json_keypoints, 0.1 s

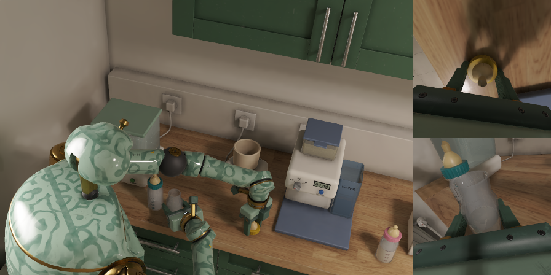R 377 244 964, -2 97 -24, 100 2 0, 54. L 595 68 923, -2 1 -100, 96 29 -1, 51. Camera -145 -893 2249, 38 68 -62, 89 -46 4
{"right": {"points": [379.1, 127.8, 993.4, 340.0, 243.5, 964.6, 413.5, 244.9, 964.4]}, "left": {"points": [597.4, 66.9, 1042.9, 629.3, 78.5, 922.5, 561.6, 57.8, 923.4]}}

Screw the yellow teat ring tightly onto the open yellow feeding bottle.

{"right": {"points": [379.3, 127.7, 993.4, 345.3, 243.5, 964.7, 408.5, 244.8, 964.6]}, "left": {"points": [597.2, 69.3, 1058.1, 624.4, 79.3, 937.7, 566.0, 61.6, 938.5]}}
